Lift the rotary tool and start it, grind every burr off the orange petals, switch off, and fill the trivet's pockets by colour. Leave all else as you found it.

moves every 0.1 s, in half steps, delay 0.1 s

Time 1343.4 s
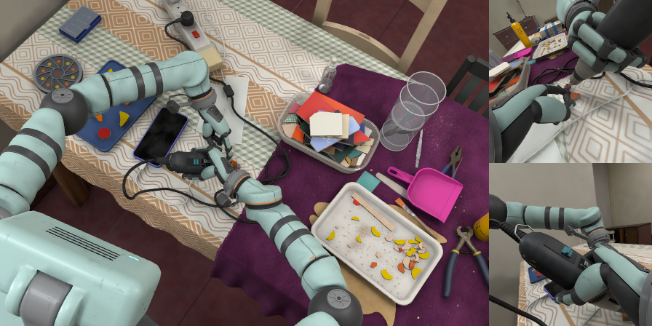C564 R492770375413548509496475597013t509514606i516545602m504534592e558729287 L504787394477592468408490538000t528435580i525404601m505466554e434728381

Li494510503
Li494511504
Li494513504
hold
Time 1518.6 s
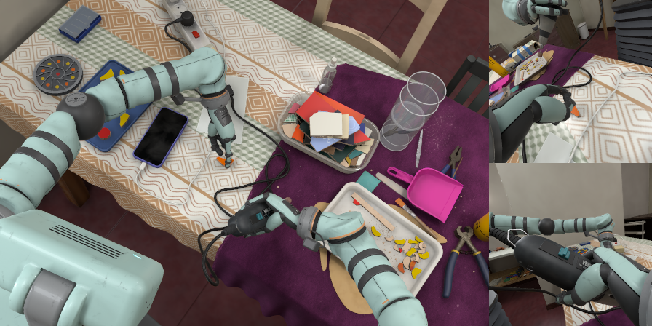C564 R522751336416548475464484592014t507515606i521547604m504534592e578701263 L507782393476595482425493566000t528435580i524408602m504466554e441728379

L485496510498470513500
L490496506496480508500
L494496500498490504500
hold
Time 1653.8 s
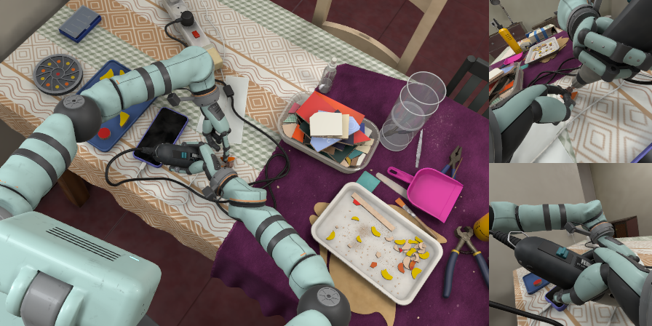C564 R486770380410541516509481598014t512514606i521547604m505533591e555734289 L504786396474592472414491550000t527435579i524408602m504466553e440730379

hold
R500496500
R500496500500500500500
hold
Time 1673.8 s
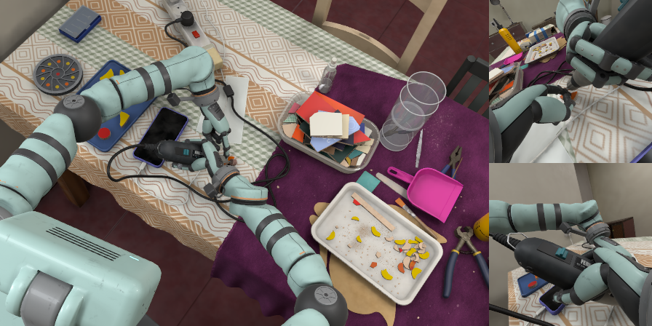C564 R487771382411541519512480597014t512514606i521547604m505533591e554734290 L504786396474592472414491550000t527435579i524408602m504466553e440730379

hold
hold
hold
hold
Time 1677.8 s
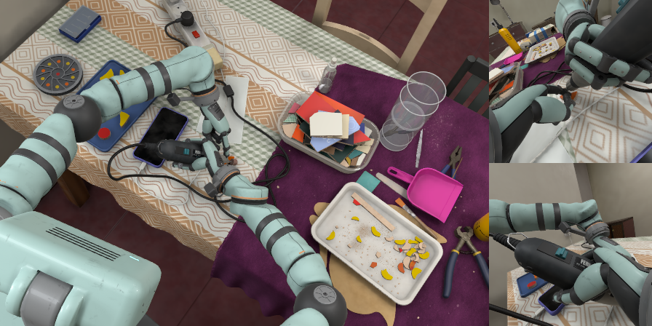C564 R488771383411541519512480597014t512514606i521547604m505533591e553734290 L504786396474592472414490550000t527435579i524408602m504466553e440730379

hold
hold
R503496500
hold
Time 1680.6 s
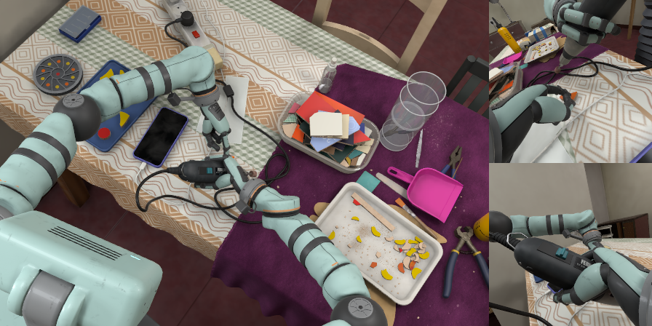C564 R501764366410542504496483598014t511514606i521547604m505533591e567720281 L503786396472592472414489550000t527435579i522410603m504466553e439729379

R552466425495474497500 L502474493511472504500i501500500
R552466425495476497500 L504482489511458501500i504492498
R535476449496482498500 L504492489510466499500i505491498
R514488480 Li504493498
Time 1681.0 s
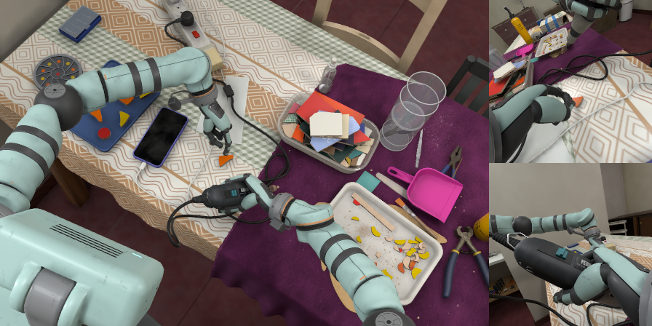C564 R512758350411544487479486597014t511514606i521547604m505533591e574707272 L504781395476593474406484530000t527435579i520415604m504466553e429726383

hold
hold
hold
R499496496
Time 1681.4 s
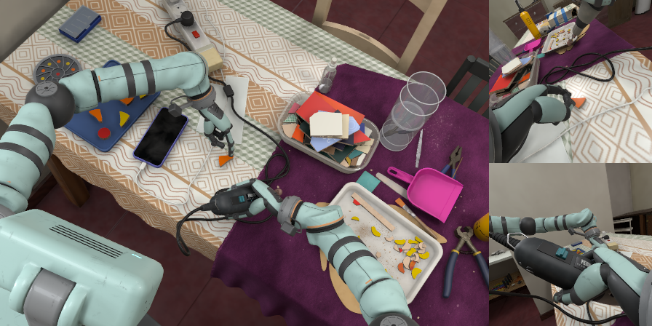C564 R514757348412544483476487596014t511514606i521547604m505533591e574706272 L505782395477594474404484524000t527435579i524408602m504466553e427726383

R499496493
R498496491 L499496496
hold
hold
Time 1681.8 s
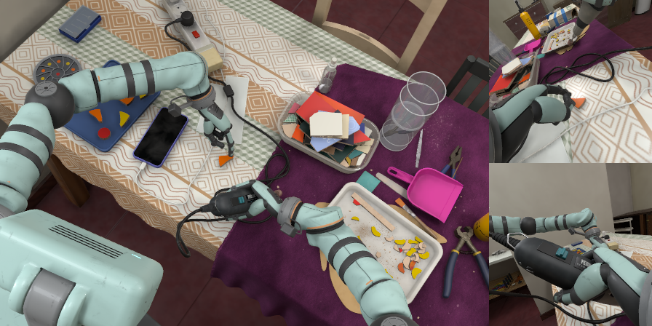C564 R514757347412544483475487596014t511514606i521547604m505533591e574706271 L505781395477594474404484524000t527435579i524408602m504466553e427726383

hold
R519484470499492498500 L502496493506476500500
R539474444497484497500 L507494489513454500500e465480509
R537474448497484497500 L508492485517446499500
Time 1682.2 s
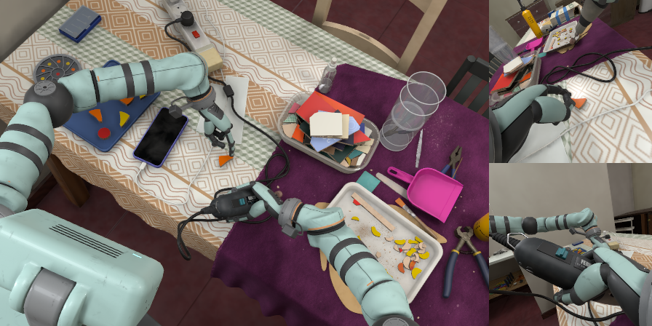C564 R516756344412544481473487596014t511514606i521547604m505533591e575704269 L505782394479594474403483517000t527435579i524408602m504466553e425725383

R523484465497488500500 L510492484516446497500
R511490482 L510494487514446498500
L511494488514446498500
L511494488514446498500
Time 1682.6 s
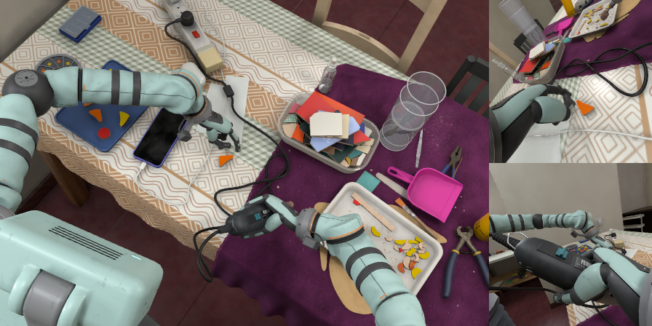C564 R521753336414544473466489593014t511514606i521547604m505533591e577700265 L508781392489597479404484475000t527435579i524408602m504466553e418719385

L510492487516446500500
L510492487516446500500
L512492487516444500500
L512492487516444500500
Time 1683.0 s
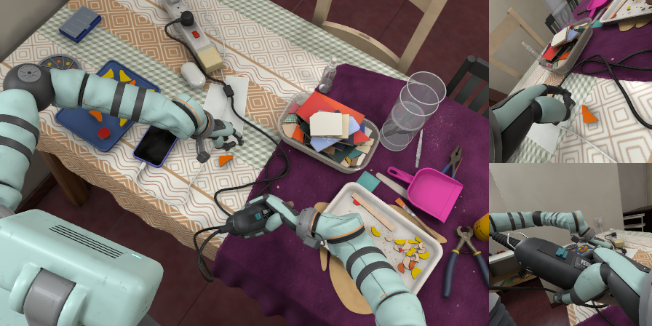C564 R522753336414544473465489593014t511514606i521547604m505533591e577700265 L510780390497599488422490438000t527435579i524408602m504466553e421716385

L512492487514448498500
L508494488512456498500
L505494490510468499500
R499494498 L502496493506482500500
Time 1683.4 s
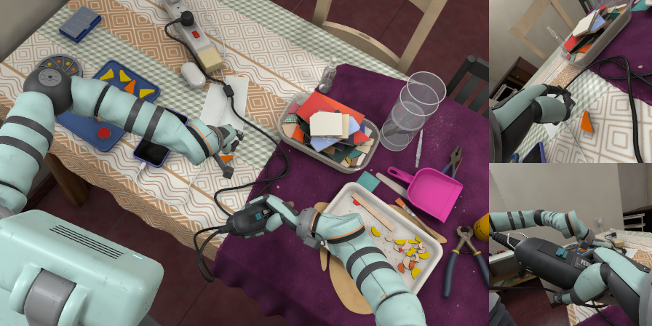C564 R522753336414544473465489593014t511514606i521547604m505533591e577700265 L513779388500600498452498413000t527435579i524408602m504466553e430716384

L500498497
hold
hold
hold
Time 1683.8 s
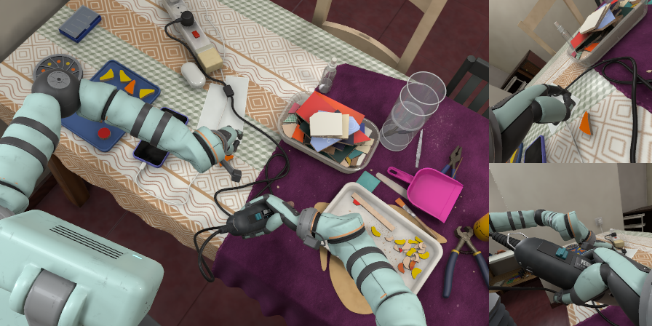C564 R522753336414544473465489593014t511514606i521547604m505533591e577700265 L514779387500600500459500409000t527435579i524408602m504466553e433717384

hold
hold
R498494501 L497498500
hold
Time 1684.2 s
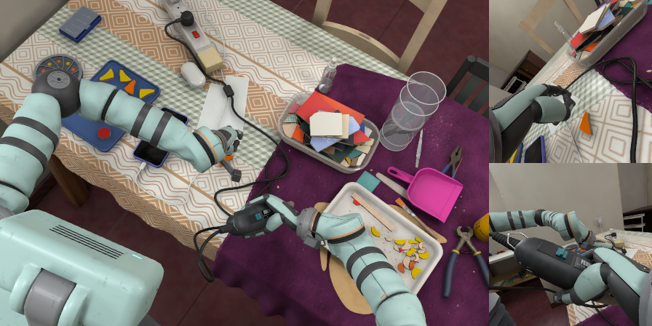C564 R522753336414544473465489593014t511514606i521547604m505533591e577700265 L514779387500600500459500409000t527435579i524408602m504466553e433717384

hold
hold
hold
L505496503500492500500
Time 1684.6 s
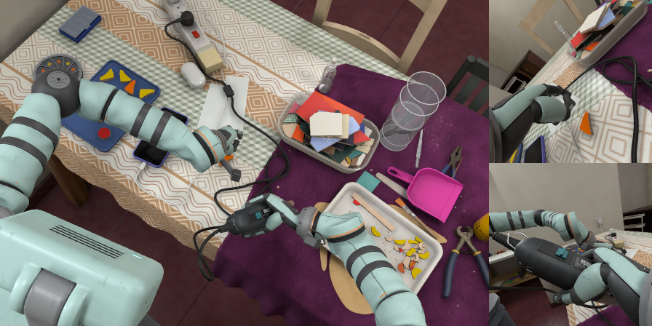C564 R522753337414544473465489593014t511514606i521547604m505533591e577700266 L514779388500600500459500409000t527435579i524408602m504466553e433717384

L513496512500482500500
L522496520502470499500
L526496525502462499500
L524496522500468500500
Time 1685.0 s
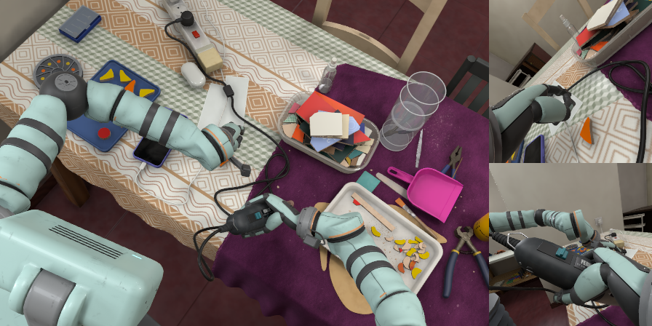C564 R522753337414544473465489593014t511514606i521547604m505533591e577700266 L517779391500600500471500404000t527435579i524408602m504466553e438717382

L516496515500478500500
L506496508502488499500
hold
hold
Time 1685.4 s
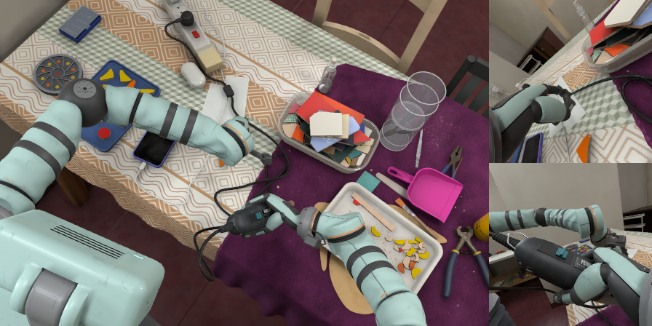C564 R522753337414544473465489593014t511514606i521547604m505533591e577700266 L521779394500600500489500401000t527435579i524408602m504466553e445718380

hold
R499496498
hold
hold
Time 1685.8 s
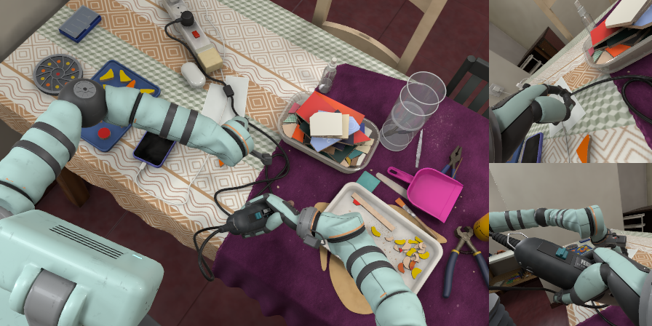C564 R522753337414544473465489593014t511514606i521547604m505533591e577700266 L521779394501600500489500401000t527435579i524408602m504466553e445718380

hold
hold
hold
hold
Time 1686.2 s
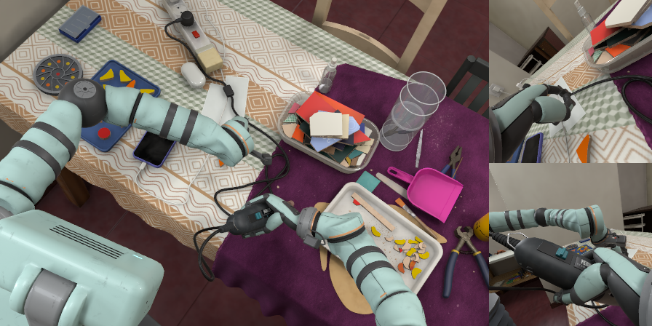C564 R522753337414544473465489593014t511514606i521547604m505533591e577700266 L521779394501600500489500401000t527435579i524408602m504466553e445718380

hold
hold
hold
hold
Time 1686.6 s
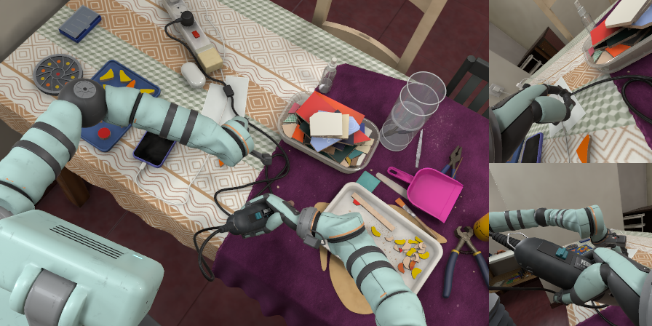C564 R522753337414544473465489593014t511514606i521547604m505533591e577700266 L521779394501600500489500401000t527435579i524408602m504466553e445718380

hold
hold
hold
hold
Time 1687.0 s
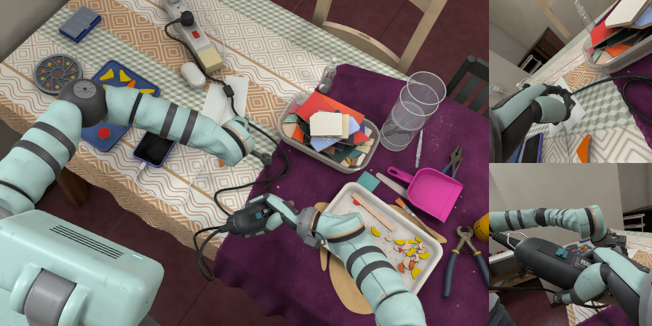C564 R522753337414544473465489593014t511514606i521547604m505533591e577700266 L521779394501600500489500401000t527435579i524408602m504466553e445718380

hold
hold
hold
hold
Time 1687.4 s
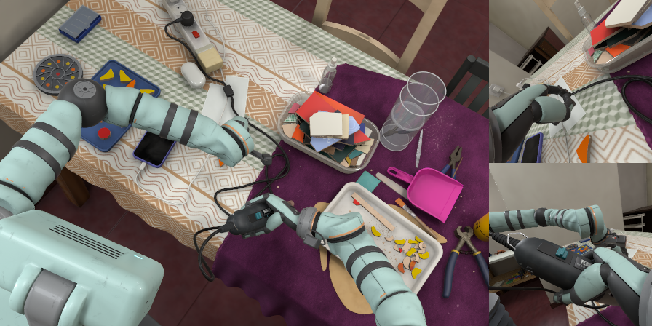C564 R522753337414544473465489593014t511514606i521547604m505533591e577700266 L521779394501600500489500401000t527435579i524408602m504466553e445718380

hold
Lt500502503i499500500
Lt499517517i496501501m500499502
Lt494541526i492502502m501499504
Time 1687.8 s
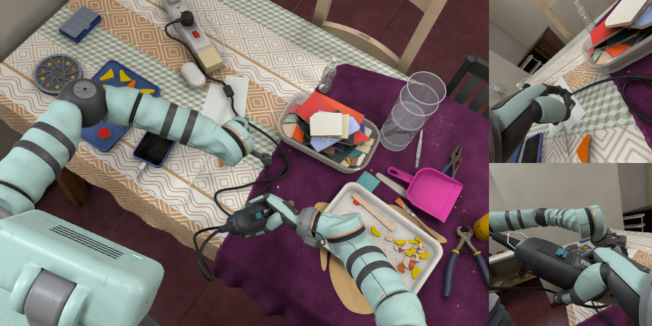C564 R522753337414544473465489593014t511514606i521547604m505533591e577700266 L521779394501600500489500401000t527435580i524408602m504466553e445718380

Lt490561522i491503502m501498507
Lt488555510i493503501
Lt490540498m500499504
Lt494521496i498501500m500499503
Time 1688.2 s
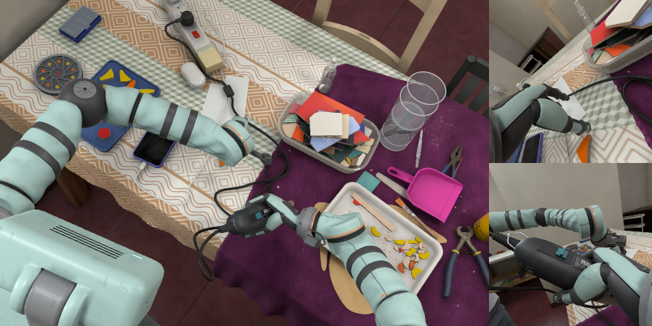C564 R522753337414544473465489593014t511514606i521547604m505533591e577700266 L521779394501600500489500401039t519489607i515410604m505465560e445718380

hold
Lt499501500i500501501
L496496498500506500500t500490501i500506501
L495496497500514500500t500489501i500511501
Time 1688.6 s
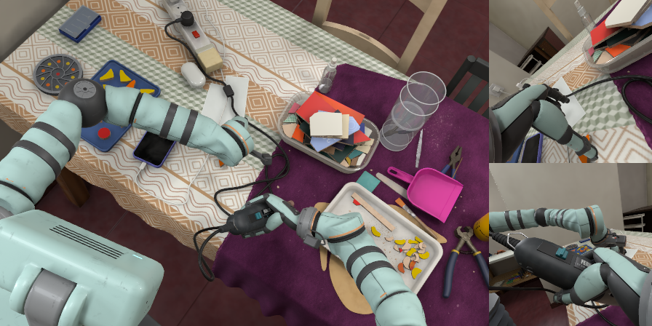C564 R522753337414544473465489593014t511514606i521547604m505533591e577700266 L521779394500600500488500401057t513509604i513414605m505464562e444718380

L493498495500528500500t500488500i500513500
L492498494500544500500t499490500i499510500
L491498492500552500500t499489500i499510500
L491498492500556500500t500488500i500511500e458498512
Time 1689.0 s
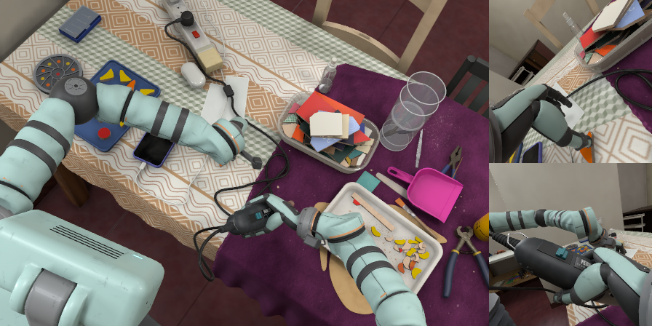C564 R522753337414544473465489593014t511514606i521547604m505533591e577700266 L520779394500600500468500405037t513495605i513428606m505464563e439718382

L491498492500558500500t500490500i500511500e458496509
L491498492500556500500t500492500i500505500e460498508
L489498493499556498500t500498500i500503500
L489500493500558500500i500503499
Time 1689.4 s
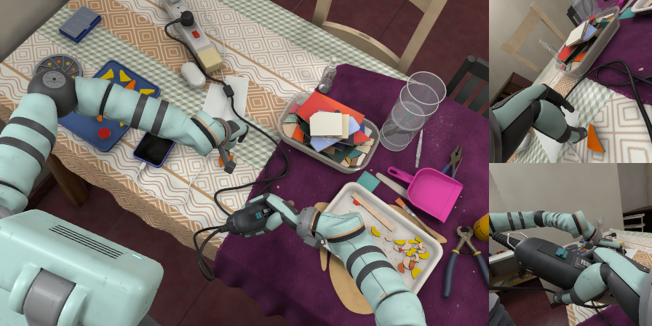C564 R522753337414544473465489593014t511514606i521547604m505533591e577701266 L518780392500600501428500431018t513482605i512439606m505464563e427717385

L489498493500558500500t500499500i500501500
L489498491498558501500
L489498491500556500500
L491498492500556500500
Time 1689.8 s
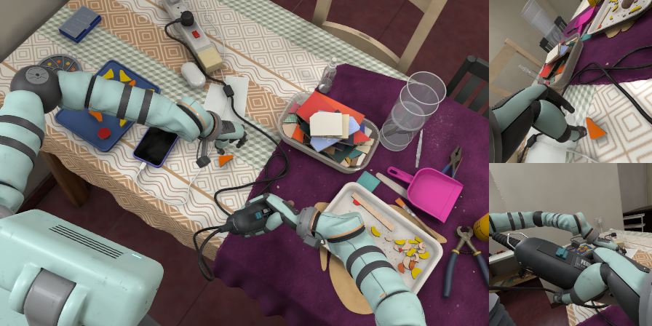C564 R522753337414544473465489593014t511514606i521547604m505533591e577700266 L516780391500600500407500463018t513482605i513440606m505464563e423716385

L491498492500558500500
L491498492500558500500
L491498492500558500500
L492498491500560500500
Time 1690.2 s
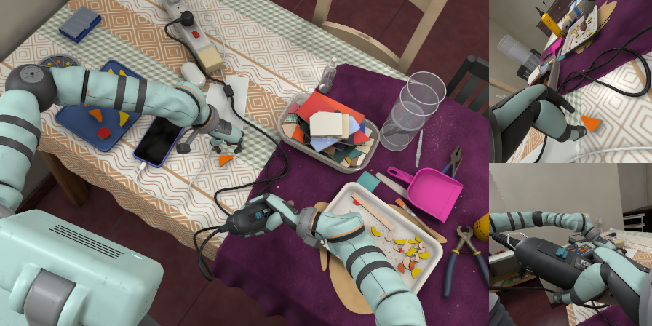C564 R522753337414544473465489593014t511514606i521547604m505533591e577700266 L514781390500600500401500510017t513481605i513440606m505464563e421718385

L492498491500558500500
L489500491500554500500
L491498492500544500500
L495498494500530500500
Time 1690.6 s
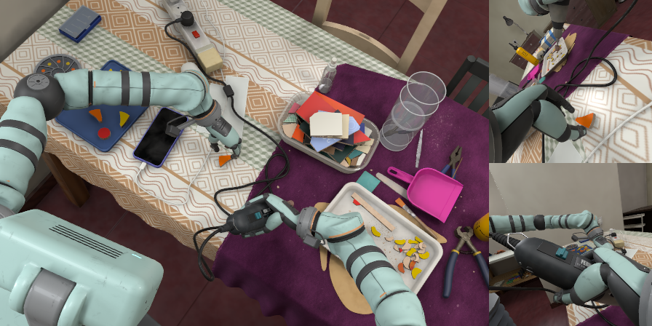C564 R522753337414544473465489593014t511514606i521547604m505533591e577700266 L513781389500600500413500550017t513481605i513440606m505464563e425723384

L496496495500516500500
L497496497
hold
hold
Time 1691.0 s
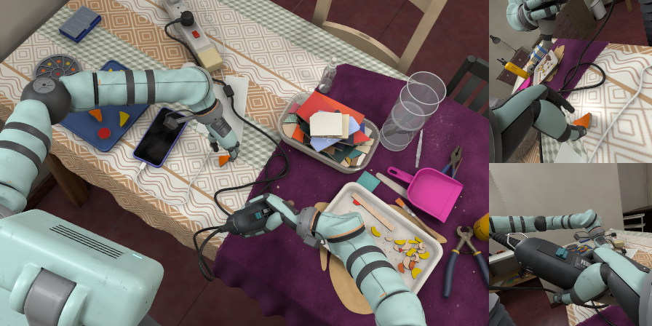C564 R522753337414544473465489593014t511514606i521547604m505533591e577700266 L512781388500600500419501559017t513481605i513440606m505464563e426724384

L499506498
L499516498501500502500
L497520497
L497518497
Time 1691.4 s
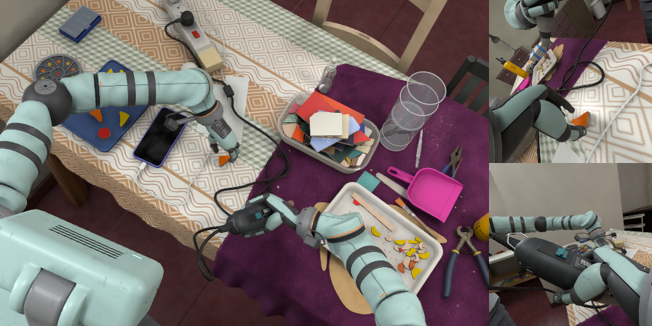C564 R522753337414544473465489593014t511514606i521547604m505533591e577700266 L512783388500600500419500559017t513481605i513440606m505464563e426725383

L499514498
L500508497
hold
hold
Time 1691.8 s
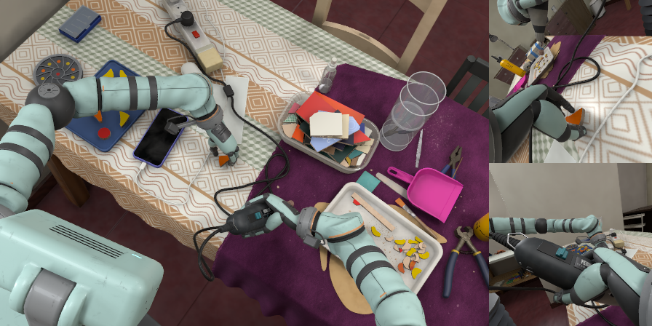C564 R522753337414544473465489593014t511514606i521547604m505533591e577700266 L512787388500600500419500559017t513481605i513440606m505464563e427727383

hold
Lt500494500i500507500
hold
Lt500494500i500507500
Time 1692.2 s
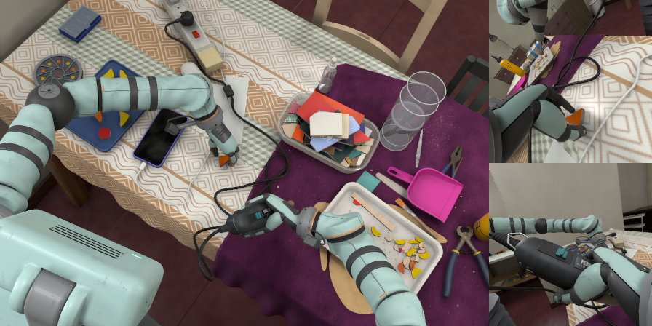C564 R522753337414544473465489593014t511514606i521547604m505533591e577700266 L512787388500600500419500559013t513479605i512443606m505464563e427727383

Lt500498499i500504499
Lt500494498i501507498m500500499
Li501507498m500500497
Lt500493498
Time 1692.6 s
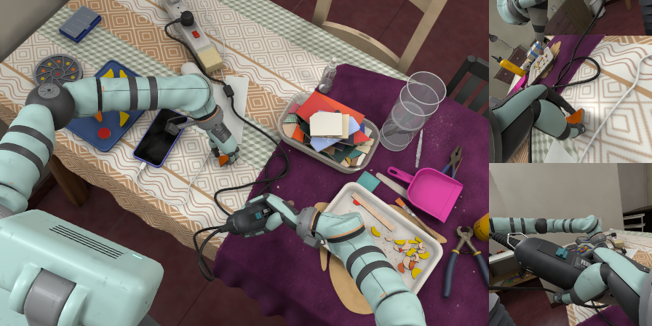C564 R522753337414544473465489593014t511514606i521547604m505533591e577700266 L512787388500600500419500559010t513478605i513446606m505464562e427727383

Lt500494499m500500497
hold
Lm500500498
hold
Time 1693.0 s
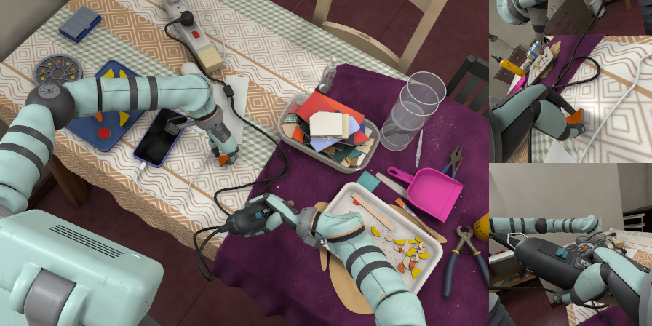C564 R522753337414544473465489593014t511514606i521547604m505533591e577700266 L512787388500600500419500559010t513477605i513446606m506463559e427727383

hold
hold
hold
L497494497502504499500
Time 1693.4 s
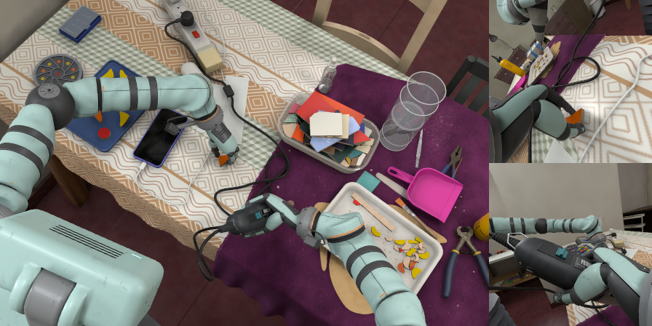C564 R522753337414544473465489593014t511514606i521547604m505533591e577700266 L512787388500600500419500559010t513477605i513446606m506463558e427727383

L499494496502512499500
L500494494500528500500
L501494492498542501500
L502496490500548500500
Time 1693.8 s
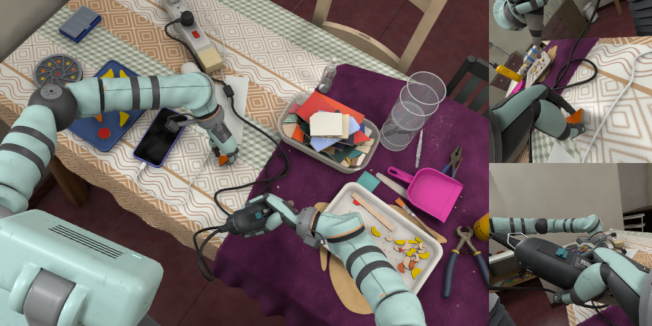C564 R522753337414544473465489593014t511514606i521547604m505533591e577700266 L512787388500600500426500567010t513477605i513446606m506463558e429728382

L504496489500546500500
L501498492500534500500
L498498494500518500500
hold
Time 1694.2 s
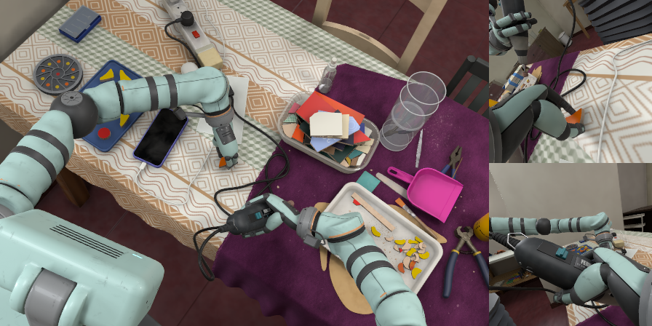C564 R522753337414544473465489593014t511514606i521547604m505533591e577700266 L513787386500600500451500587010t513477605i513446606m506463558e439729380

L497498497500502500500
hold
hold
Lt501495499i501505499m500500499
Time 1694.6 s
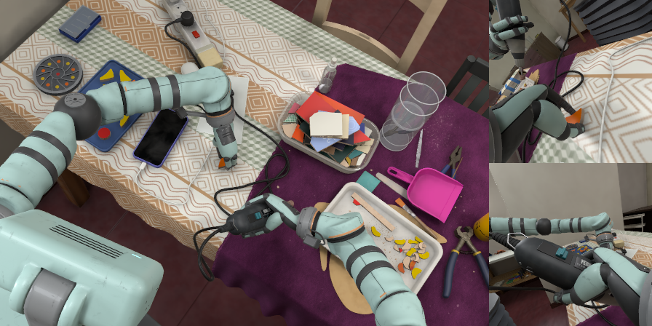C564 R522753337414544473465489593014t511514606i521547604m505533591e577700265 L513787386500600500454501589010t513477605i513446606m506463558e440729379

Lt500498500i500502500
Lt500501500i500499500m500500501
Lt500501500i500499500m500500501
Lt500502500i500498500
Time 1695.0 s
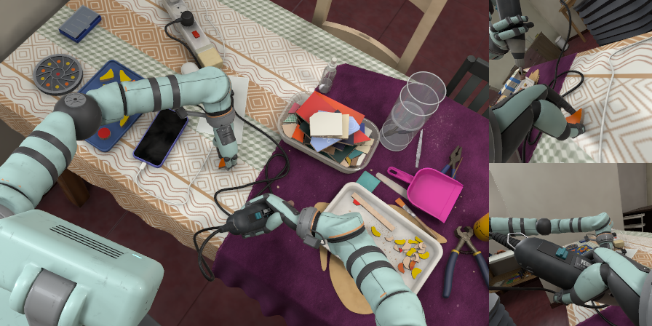C564 R522753337414544473465489593014t511514606i521547604m505533591e577700266 L513787386500600500454500589012t513478605i513445606m506463558e440729379

Lt500503500i500498500
Lt500505500i500493500
Lt500503500i500494500m500500502
Li500497500
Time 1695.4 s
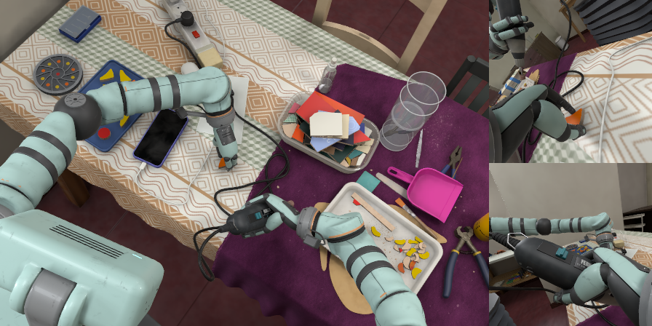C564 R522753337414544473465489593014t511514606i521547604m505533591e577700266 L513787386500600500454500589018t513482605i513440606m506463558e440729379

Li500500499m500500503
Lm500500503
hold
hold
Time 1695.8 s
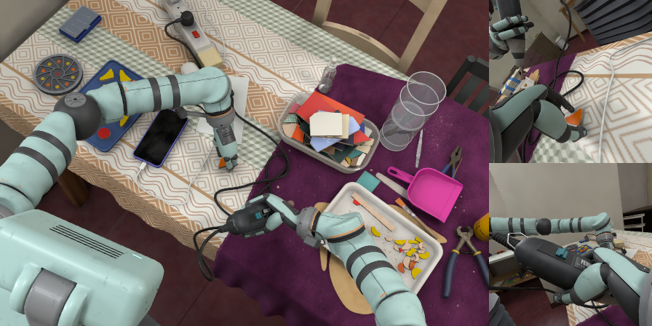C564 R522753337414544473465489593014t511514606i521547604m505533591e577700266 L513787386500600500454500589019t512483605i513439605m506464561e440729379

hold
hold
hold
L497486497
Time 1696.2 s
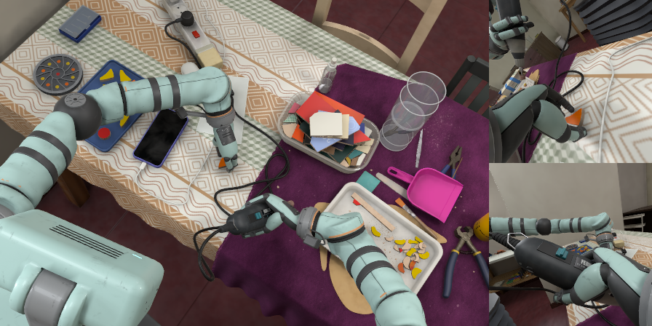C564 R522753337414544473465489593014t511514606i521547604m505533591e577700266 L513787386500600500454500589019t512483605i513439605m506464562e440729379

L497476497e504484502
L499472498
L499474498
L497484497
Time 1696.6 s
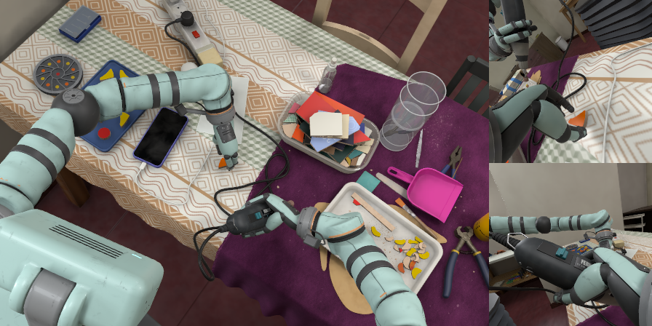C564 R522753337414544473465489593014t511514606i521547604m505533591e577700266 L513784386500600500454500589019t512483605i513439605m506464562e439727380

hold
hold
Li500499500
Lt513494500i500490501m499500505
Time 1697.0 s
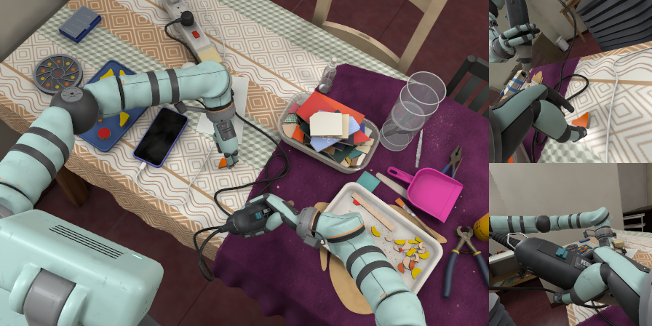C564 R522753337414544473465489593014t511514606i521547604m505533591e577700266 L513782386500600500454500589019t512483605i513439605m506464562e439726380

Lt534478493i502473498m498491526
Lt543461480i505454486m497455542
Lt530449467i507456479m498418524
Lt502448462i507471482m500418496
